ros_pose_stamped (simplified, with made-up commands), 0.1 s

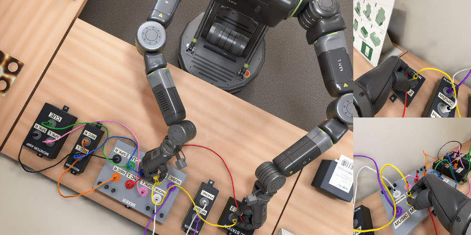R 781 4 96, 55 37 -75, 58 -82 2, 1, tips 15 35 124, 16 58 125, 7 44 65, -10 43 57, -21 42 52. L 780 311 96, 55 -40 -73, -58 -82 1, 1, tips 15 -35 125, 16 -59 126, 7 -44 67, -10 -41 60, -22 -40 55. Base. Camera 663 9 1150, -10 -4 -99, -45 89 1
right_pose: {position: {x: 0.7805, y: 0.0038, z: 0.0956}, orientation: {x: -0.890, y: -0.286, z: -0.341, w: 0.100}}
right_gripper: {position: 0.0010}
right_thumb: {thumb_x: 0.0151, thumb_y: 0.0352, thumb_z: 0.1237}
right_index: {index_x: 0.0158, index_y: 0.0585, index_z: 0.1255}
right_middle: {middle_x: 0.0068, middle_y: 0.0440, middle_z: 0.0650}
right_ring: {ring_x: -0.0099, ring_y: 0.0428, ring_z: 0.0572}
right_little: {little_x: -0.0214, little_y: 0.0415, little_z: 0.0520}
left_pose: {position: {x: 0.7797, y: 0.3108, z: 0.0956}, orientation: {x: 0.888, y: -0.280, z: 0.346, w: 0.114}}
left_gripper: {position: 0.0011}
left_thumb: {thumb_x: 0.0150, thumb_y: -0.0352, thumb_z: 0.1246}
left_index: {index_x: 0.0157, index_y: -0.0585, index_z: 0.1258}
left_middle: {middle_x: 0.0066, middle_y: -0.0439, middle_z: 0.0671}
left_ring: {ring_x: -0.0097, ring_y: -0.0412, ring_z: 0.0600}
left_little: {little_x: -0.0216, little_y: -0.0403, little_z: 0.0545}
base: {forward: 0.0000, left: 0.0000, turn_left: 0.000}

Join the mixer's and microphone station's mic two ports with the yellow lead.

right_pose: {position: {x: 0.7808, y: 0.0049, z: 0.0892}, orientation: {x: -0.890, y: -0.286, z: -0.341, w: 0.099}}
right_gripper: {position: 0.0005}
right_thumb: {thumb_x: 0.0153, thumb_y: 0.0412, thumb_z: 0.1219}
right_index: {index_x: 0.0167, index_y: 0.0522, index_z: 0.1235}
right_middle: {middle_x: 0.0068, middle_y: 0.0441, middle_z: 0.0652}
right_ring: {ring_x: -0.0099, ring_y: 0.0428, ring_z: 0.0568}
right_little: {little_x: -0.0217, little_y: 0.0413, little_z: 0.0515}
left_pose: {position: {x: 0.7795, y: 0.3123, z: 0.0901}, orientation: {x: 0.886, y: -0.277, z: 0.352, w: 0.121}}
left_gripper: {position: 0.0000}
left_thumb: {thumb_x: 0.0149, thumb_y: -0.0414, thumb_z: 0.1233}
left_index: {index_x: 0.0167, index_y: -0.0519, index_z: 0.1239}
left_middle: {middle_x: 0.0066, middle_y: -0.0440, middle_z: 0.0676}
left_ring: {ring_x: -0.0098, ring_y: -0.0411, ring_z: 0.0599}
left_little: {little_x: -0.0215, little_y: -0.0399, little_z: 0.0549}
